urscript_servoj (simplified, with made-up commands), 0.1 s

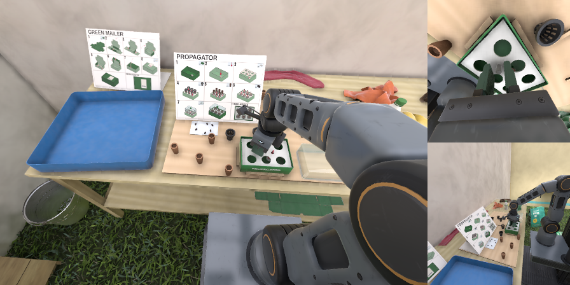R joints -6 -8 132 4 56 -56, 350 40 71, 0 6 -100, 86 -51 -3, 22. Torso joints 218. Base. Camera 13 171 553, 59 3 -81, 6 -100 0
servoj([-0.0986, -0.1471, 2.3027, 0.0744, 0.9767, -0.9742])
rq_move(196)
set_torso([0.218])
set_base([0.000, 0.000, 0.0000])

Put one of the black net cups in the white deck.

servoj([-0.1318, -0.1410, 2.2471, 0.0597, 1.0269, -0.8815])
